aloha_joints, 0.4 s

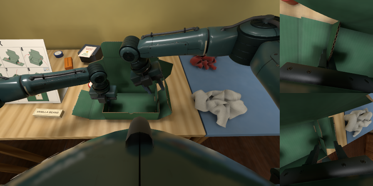R joints 91 9 -103 88 87 -103 79, 434 -68 134, -1 -45 -89, -1 -89 45, 47. L joints 67 39 -89 100 69 -79 61, 436 156 15, 1 0 -100, -2 -100 0, 3. Torso joints 469. Base. Head 0 52. Camera 102 -1 530, 62 0 -79, 0 -100 0
[1.163, 0.680, -1.560, 1.739, 1.208, -1.381, 1.068, 0.02, 1.594, 0.151, -1.806, 1.528, 1.524, -1.800, 1.381, 0.43, 0.469, 0.000, 0.000, 0.000, -0.001, 0.908]

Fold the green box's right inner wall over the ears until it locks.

[1.145, 0.675, -1.570, 1.719, 1.201, -1.360, 1.059, 0.00, 1.597, 0.201, -1.786, 1.569, 1.523, -1.772, 1.373, 0.46, 0.469, 0.000, 0.000, 0.000, 0.000, 0.906]
